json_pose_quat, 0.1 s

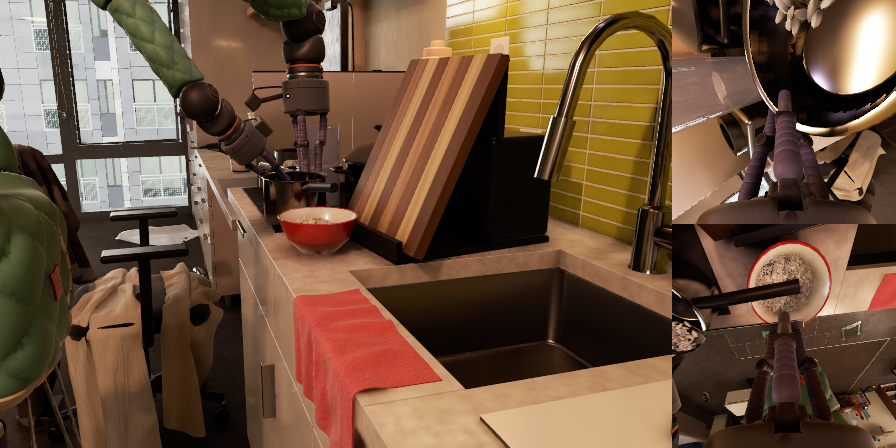R 590 42 1065, 0 -11 -99, 49 -87 10, 20. L 588 287 1005, 70 22 -69, -34 -74 -58, 14. Camera 353 -933 1205, 27 93 -24, 96 -28 0
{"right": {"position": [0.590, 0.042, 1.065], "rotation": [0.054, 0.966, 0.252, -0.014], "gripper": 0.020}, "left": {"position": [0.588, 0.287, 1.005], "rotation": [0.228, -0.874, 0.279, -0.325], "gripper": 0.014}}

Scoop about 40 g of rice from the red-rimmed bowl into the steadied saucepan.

{"right": {"position": [0.597, 0.073, 1.084], "rotation": [0.159, 0.950, 0.269, -0.018], "gripper": 0.000}, "left": {"position": [0.589, 0.287, 1.004], "rotation": [0.235, -0.873, 0.279, -0.323], "gripper": 0.007}}
